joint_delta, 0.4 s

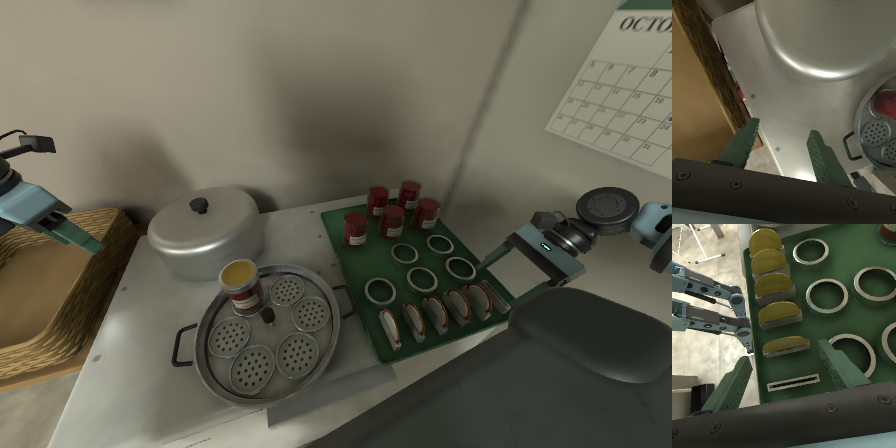R joints 115 111 -104 114 125 -73 -89, 286 -450 79, 9 64 -77, 99 -14 0, 80. L joints 140 38 -115 80 -69 76 -6, 605 255 205, 13 -11 -99, -67 -74 -1, 58. Torso joints 429. Base. Camera 178 -34 494, 67 -30 -68, -41 -91 0

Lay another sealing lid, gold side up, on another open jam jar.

R482480463526484569506500 B500500500
